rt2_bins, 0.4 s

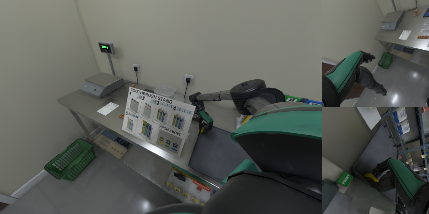R 329 -528 31, -16 30 -94, -88 -47 0, 10, tips 15 32 125, 24 58 125, 6 57 126, -10 41 66, -22 39 60. L 459 292 485, 0 1 -100, -100 0 0, 96, tips 15 12 123, 21 -106 124, 4 -106 125, -13 -107 122, -28 -104 102. Base. Head -31 39. Camera 75 -45 602, 66 -41 -63, -52 -85 0

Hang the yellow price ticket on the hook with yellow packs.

0 128 128 128 128 128 128 255 129 132 127 128 126 128 128 127 127 128 128 128 128 128 128 128 128 128 128 128 128 0 128 128 128 128 128 128 128 128 128 128 128 128 128 128 128 128 128 128 128 128
